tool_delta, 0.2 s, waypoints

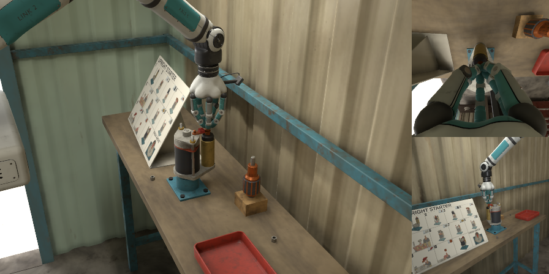R 6 543 1166, 0 100 0, -53 0 -85, 4, tips 0 -8 148, 12 -3 149, 6 8 150, -7 9 148, -12 -3 148. Camera 757, 0 45 89, 100 0 0

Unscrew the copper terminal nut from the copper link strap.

R500502508500500482496t500504498i491503501m496495499r505493500l509502501
